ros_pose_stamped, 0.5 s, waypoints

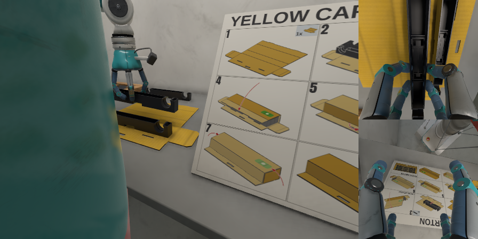R 382 -14 327, 0 0 -100, 0 100 0, 126, tips 0 -73 123, 72 0 123, 0 72 123, -72 0 123. L 211 522 81, 0 0 -100, -18 -98 0, 31, tips 0 22 123, 22 0 123, 0 -23 123, -22 0 122. Base. Head 60 26. Camera 124 79 202, 46 78 -43, 86 -51 0
right_pose: {position: {x: 0.3821, y: -0.0140, z: 0.3272}, orientation: {x: 0.000, y: -1.000, z: 0.000, w: 0.001}}
right_gripper: {position: 0.1261}
right_thumb: {thumb_x: 0.0000, thumb_y: -0.0726, thumb_z: 0.1232}
right_index: {index_x: 0.0724, index_y: 0.0000, index_z: 0.1233}
right_middle: {middle_x: 0.0000, middle_y: 0.0724, middle_z: 0.1233}
right_ring: {ring_x: -0.0724, ring_y: 0.0000, ring_z: 0.1233}
left_pose: {position: {x: 0.2111, y: 0.5217, z: 0.0809}, orientation: {x: -0.996, y: 0.091, z: 0.002, w: 0.000}}
left_gripper: {position: 0.0313}
left_thumb: {thumb_x: 0.0000, thumb_y: 0.0220, thumb_z: 0.1228}
left_index: {index_x: 0.0224, index_y: 0.0000, index_z: 0.1229}
left_middle: {middle_x: 0.0000, middle_y: -0.0228, middle_z: 0.1226}
left_ring: {ring_x: -0.0219, ring_y: 0.0000, ring_z: 0.1224}
base: {forward: 0.0000, left: 0.0000, turn_left: 0.000}
head: {pan: 1.041, tilt: 0.449}

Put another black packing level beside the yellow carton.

right_pose: {position: {x: 0.3828, y: -0.0143, z: 0.3270}, orientation: {x: 0.000, y: -1.000, z: 0.000, w: 0.001}}
left_pose: {position: {x: 0.2148, y: 0.5202, z: 0.0632}, orientation: {x: -0.996, y: 0.091, z: 0.003, w: 0.000}}
left_gripper: {position: 0.0165}
left_thumb: {thumb_x: 0.0000, thumb_y: 0.0044, thumb_z: 0.1144}
left_index: {index_x: -0.0026, index_y: 0.0000, index_z: 0.1099}
left_middle: {middle_x: 0.0010, middle_y: 0.0012, middle_z: 0.1106}
left_ring: {ring_x: 0.0009, ring_y: 0.0000, ring_z: 0.1105}
base: {forward: -0.0006, left: 0.0001, turn_left: 0.000}
head: {pan: 1.037, tilt: 0.449}
